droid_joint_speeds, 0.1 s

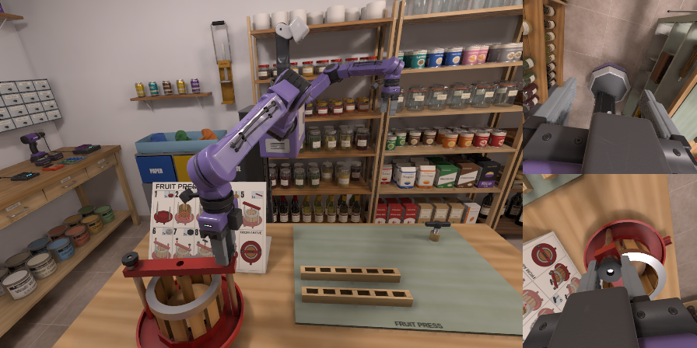R joints 148 48 -96 74 63 -79 -89, 51 -782 243, 0 -1 -100, -4 -100 1, 33. L joints 131 38 59 86 -24 -110 87, 540 215 371, 1 0 -100, 22 -98 0, 94. Torso joints 835. Base. Camera 271 -1178 625, -27 88 -40, 96 26 -7

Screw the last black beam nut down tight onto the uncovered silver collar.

[-0.14, 0.03, -0.01, -0.03, 0.17, -0.09, 2.07, 0.76, 0.02, 0.01, 0.00, 0.02, 0.00, 0.00, 0.02, 0.00, -0.001, 0.000, 0.000, 0.00]
